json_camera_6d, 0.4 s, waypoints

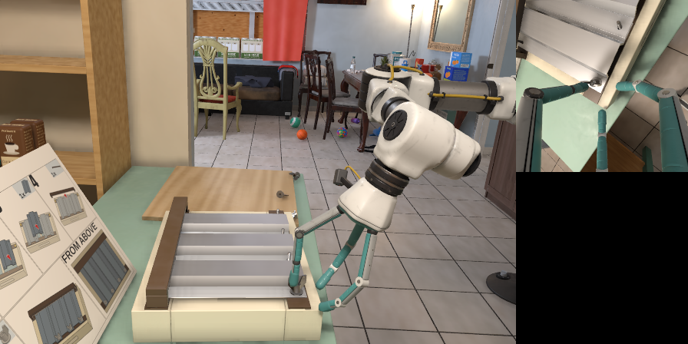R 90 190 703, -45 84 31, 89 45 9, 54, tips 0 -33 200, 29 17 199, -29 17 199. Base. Camera 483, 4 -95 -32
{"arm": {"position": [0.090, 0.190, 0.703], "rotation": [0.061, -0.317, 0.946, 0.889, 0.448, 0.093], "gripper": 0.054, "thumb": [0.000, -0.033, 0.200], "index": [0.029, 0.017, 0.199], "middle": [-0.029, 0.017, 0.199]}, "base": [0.000, 0.000, 0.000]}

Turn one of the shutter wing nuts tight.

{"arm": {"position": [0.092, 0.185, 0.698], "rotation": [0.096, -0.316, 0.944, 0.885, 0.462, 0.065], "gripper": 0.067, "thumb": [0.000, -0.052, 0.201], "index": [0.029, 0.016, 0.199], "middle": [-0.029, 0.017, 0.199]}, "base": [0.000, 0.000, 0.000]}
